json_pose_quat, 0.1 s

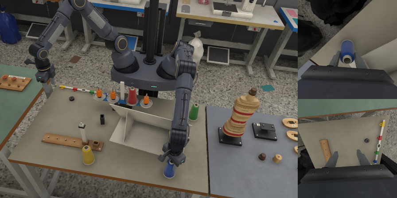R 395 -497 236, 0 0 -100, -100 0 0, 60. L 663 211 91, 0 1 -100, -71 -70 -1, 44. Base. Camera 1260 121 1099, -71 -6 -70, -14 99 6
{"right": {"position": [0.395, -0.497, 0.236], "rotation": [0.000, 0.706, -0.708, -0.001], "gripper": 0.060}, "left": {"position": [0.663, 0.211, 0.091], "rotation": [0.004, -0.923, 0.385, 0.001], "gripper": 0.044}, "base": [0.000, 0.000, 0.000]}

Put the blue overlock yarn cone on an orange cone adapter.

{"right": {"rotation": [0.000, 0.706, -0.708, 0.000]}, "left": {"position": [0.663, 0.211, 0.099], "rotation": [0.003, -0.923, 0.385, 0.002], "gripper": 0.025}}
